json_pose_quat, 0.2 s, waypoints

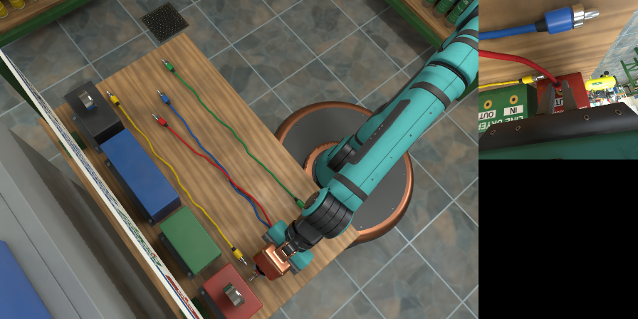R 572 -14 49, 71 -8 -70, 12 99 0, 15. Camera 694 -75 990, -29 -16 -94, -67 74 8
{"arm": {"position": [0.572, -0.014, 0.049], "rotation": [0.388, 0.055, 0.920, -0.022], "gripper": 0.015}}

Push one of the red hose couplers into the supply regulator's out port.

{"arm": {"position": [0.575, -0.013, 0.049], "rotation": [0.390, 0.071, 0.917, -0.029], "gripper": 0.000}}
